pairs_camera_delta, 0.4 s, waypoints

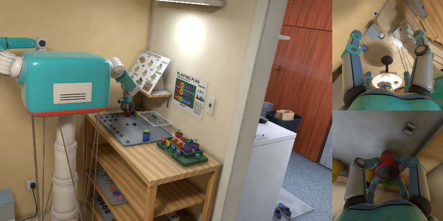R -308 -4 2409, 0 89 46, -13 -45 88, 45, tips 0 -29 123, 29 0 123, 0 30 123, -30 0 123. L -801 -219 1913, -12 94 32, 84 -8 54, 126, tips 0 73 123, 73 0 123, 0 -73 123, -73 0 123. Base. Camera 872, 12 -94 -32

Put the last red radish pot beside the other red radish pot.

R: position x=+12 y=-34 z=-33 rotation rx=-0.2 ry=+0.4 rz=+0.4 grip=-15 thumb thumb_x=+0 thumb_y=+9 thumb_z=-3 index index_x=-12 index_y=+0 index_z=-4 middle middle_x=+0 middle_y=-14 middle_z=-4 ring ring_x=+13 ring_y=+0 ring_z=-4 | L: position x=+0 y=+0 z=+0 | base forward=+0 left=+0 turn_left=+0.0
